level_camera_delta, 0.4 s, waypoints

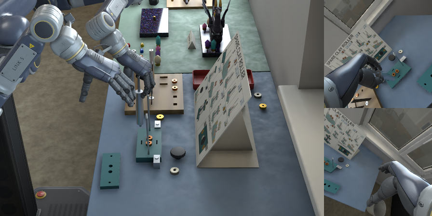R -155 714 1100, 0 100 0, 100 0 -1, 96, tips 15 -12 123, 21 106 124, 4 106 125, -13 107 122, -28 104 102. L -97 903 1417, 0 100 1, -96 0 27, 17, tips 15 -31 124, 23 -62 125, 6 -62 126, -10 -42 56, -22 -42 51. Base. Camera 1100, -2 56 83, 100 3 0

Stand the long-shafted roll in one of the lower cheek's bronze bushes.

R500500500500500500500 L524526461499500499485t502472489i498513495m499515493r500500500l500500500 B500500500
